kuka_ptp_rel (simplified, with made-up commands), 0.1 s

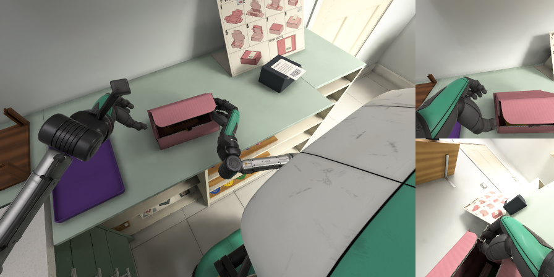R joints 40 27 -66 118 -56 -100 155, 526 -95 1002, 99 14 -3, 14 -97 18, 0, tips 17 40 124, 21 55 126, 4 53 126, -12 50 121, -28 51 110. L joints 94 67 -70 123 67 -61 78, 530 141 1080, 18 -49 -85, -98 -16 -12, 60, tips 15 -9 124, 21 -85 126, 4 -84 125, -13 -85 122, -27 -86 109. Torso joints 225. Base. Camera 144 133 1464, 49 -26 -83, -50 -86 -3

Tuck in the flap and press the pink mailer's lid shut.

R: PTP_REL {A1 -0.06, A2 0.05, A3 0.01, A4 -0.08, A5 0.03, A6 0.07, A7 0.13}
L: PTP_REL {A1 2.55, A2 -6.46, A3 -0.61, A4 -3.71, A5 1.47, A6 -5.57, A7 -4.19}
L: GRIP(60.8)
